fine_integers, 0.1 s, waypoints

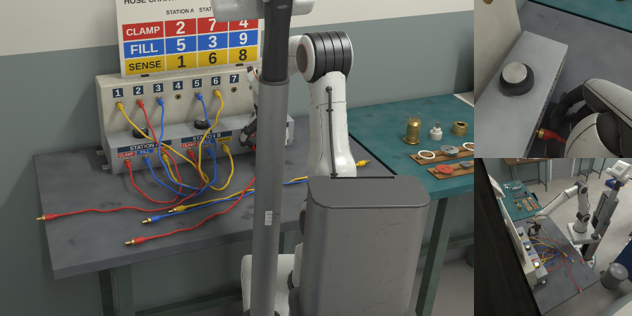R 629 136 27, 19 52 -83, 26 -84 -47, 0, tips 25 53 152, 31 83 156, 9 64 89, -14 60 80, -31 59 72. Base. Camera -1028 272 926, 87 -5 -49, -5 -100 2
62853,13585,2661,-25768,-2754,-3526,0,2451,5338,15234,3136,8250,15578,906,6354,8907,-1415,6039,7977,-3113,5934,7234,0,0,0

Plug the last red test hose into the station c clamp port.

64053,14390,3141,-25732,-2844,-3616,0,2815,7154,14355,2971,6316,14517,904,6356,8894,-1453,5996,7997,-3055,5933,7224,-9,-9,-1
